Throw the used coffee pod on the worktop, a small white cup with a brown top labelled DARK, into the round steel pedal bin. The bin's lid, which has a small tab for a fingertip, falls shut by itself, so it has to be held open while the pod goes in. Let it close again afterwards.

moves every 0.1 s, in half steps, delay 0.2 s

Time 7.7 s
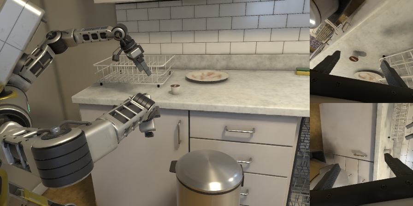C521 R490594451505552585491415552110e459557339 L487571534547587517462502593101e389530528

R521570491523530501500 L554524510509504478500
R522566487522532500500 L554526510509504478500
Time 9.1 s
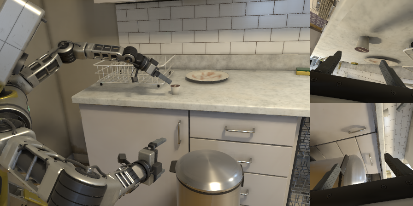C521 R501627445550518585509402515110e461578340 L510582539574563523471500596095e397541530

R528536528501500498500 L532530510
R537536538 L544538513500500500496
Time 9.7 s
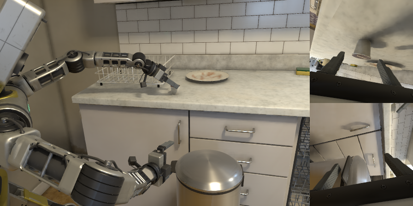C521 R509635454550517585508401515110e468582350 L520591543574563523471500596077e406551525

hold
L504502501
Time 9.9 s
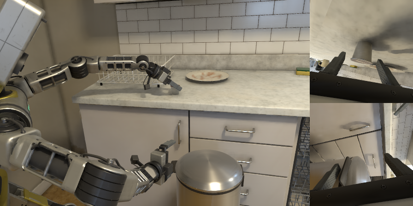C521 R510635455550517585508401515110e469582352 L524595544574563523471500596077e412559520

hold
L500500500500500500466
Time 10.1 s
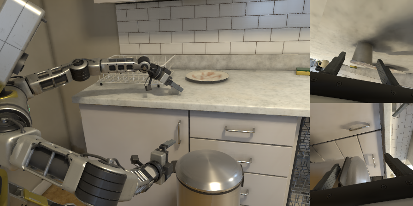C521 R510635455550517585508401515110e469582352 L525595544574563523471500596077e413560519

hold
hold
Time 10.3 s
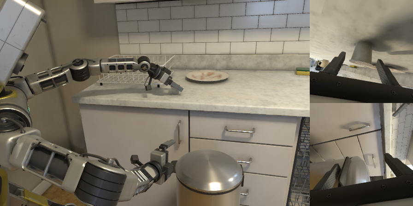C521 R510635455550517585508401515110e469582352 L525595544574563523471500596057e413560519

hold
L500498500
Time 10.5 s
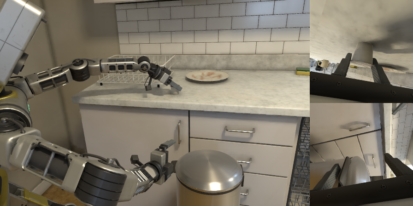C521 R510635455550517585508401515110e469582352 L525595544574563523471500596048e413560519

L494488498
L488472498
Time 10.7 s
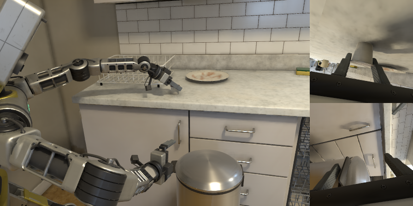C521 R510635455550517585508401515110e469582352 L525595544574563523471500596048e413560519

L478452496
L475444492
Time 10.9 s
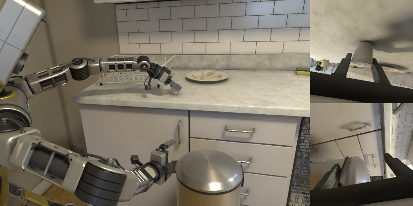C521 R510635455550517585508401515110e469582352 L524593544574563523471500596048e412559520

L477450493
L483464493
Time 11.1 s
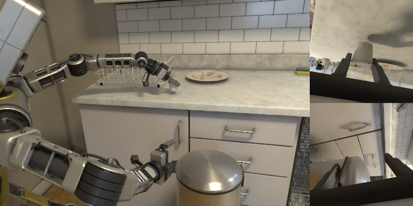C521 R510635455550517585508401515110e469582352 L522588543574563523470500596048e410555522

L493482497
L498494499
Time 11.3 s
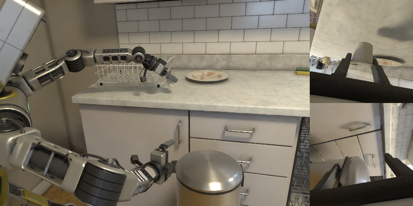C521 R510635455550517585508401515110e469582352 L519583543574563523470500596048e407550524

hold
hold
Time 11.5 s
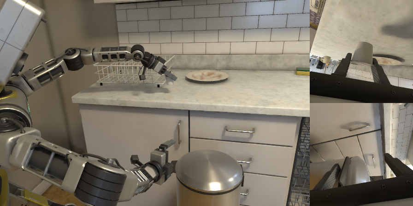C521 R510635455550517585508401515110e469582352 L519581542574563523471500596048e406549524

R501488498500500504500 L503502482499504497500
R503472499501500509500 L509502461500508496500
